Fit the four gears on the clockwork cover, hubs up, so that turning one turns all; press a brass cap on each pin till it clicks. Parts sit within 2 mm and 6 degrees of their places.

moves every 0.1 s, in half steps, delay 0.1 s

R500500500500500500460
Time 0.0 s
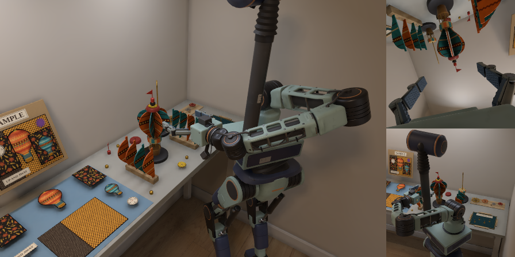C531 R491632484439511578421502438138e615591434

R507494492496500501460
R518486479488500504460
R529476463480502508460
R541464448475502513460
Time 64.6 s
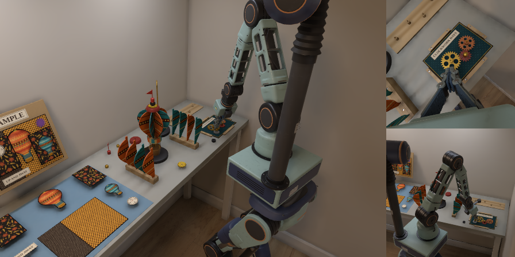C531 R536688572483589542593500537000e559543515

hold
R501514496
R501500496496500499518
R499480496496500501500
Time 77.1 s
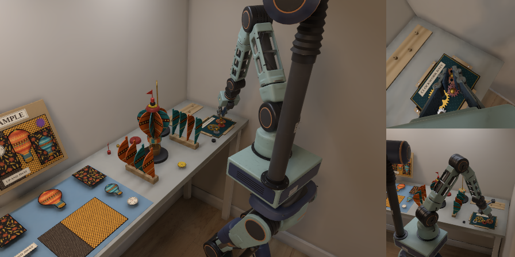C531 R544686600487585552597500525007e559549524

hold
hold
R500502500
R500508500
R500512500
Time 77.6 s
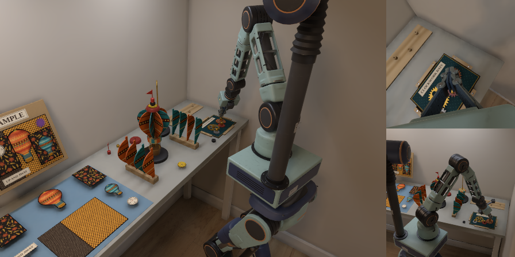C531 R544686600487585552597500525000e559549524

R501514498
R501518496
R501524496
R502528494
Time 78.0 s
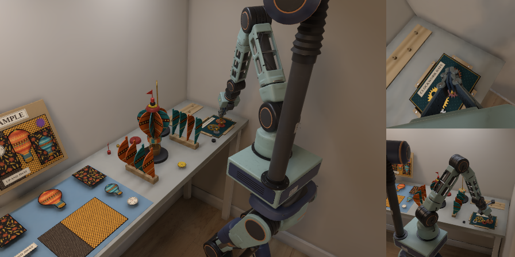C531 R544687600486584553597501525000e558550525

R502528494
hold
hold
R502514494
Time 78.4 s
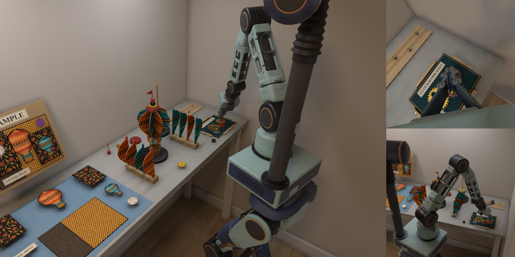C531 R544688600486583553597501525000e558550525

R502500494494500498518
R498484493495494496500
R491466495497488495500
R472446490499484491500
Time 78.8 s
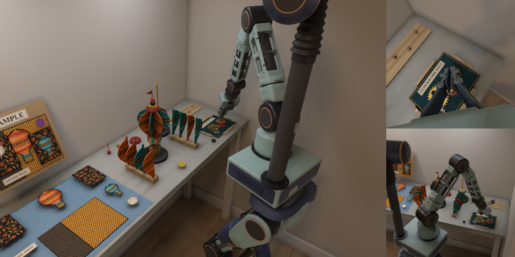C531 R544686599486585551597500526009e559549523

R451434482496478488500
R433432473495476490500
R426434469496476492500
R419440464496476492500
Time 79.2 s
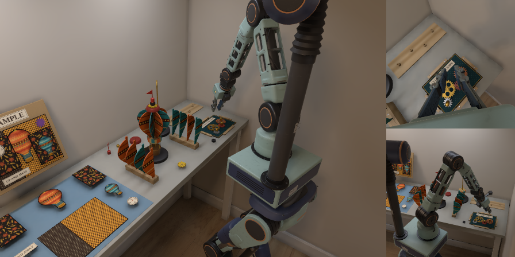C531 R535673595485587547591494540024e561541513

R420442462498478493500
R421444459497478497500
R420442454496474499500
R424446451496472499500
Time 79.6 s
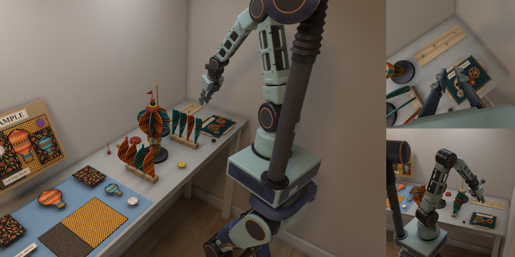C531 R517660586482589542582490556024e562536503

R420450448496470501500
R419458447493468502500
R417466447491466503500
R416478449490464505500
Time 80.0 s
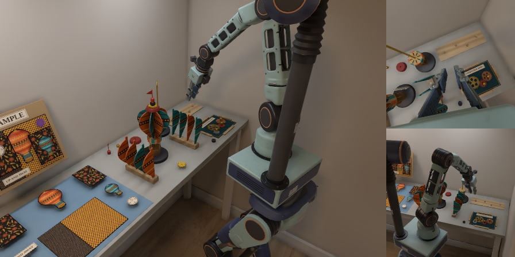C531 R500649575474590534568492573024e565534498

R417488453490464505500
R416496455490466505500e495520545
R413504456488466504500
R413510458488464504500
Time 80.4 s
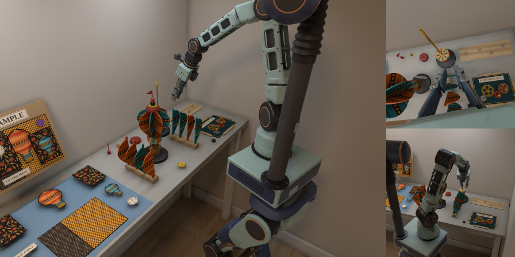C531 R481645564464591520546499589024e565536504

R411516457491464503500
R412522460492464504500
R408528459492464504500
R408534459492464506500
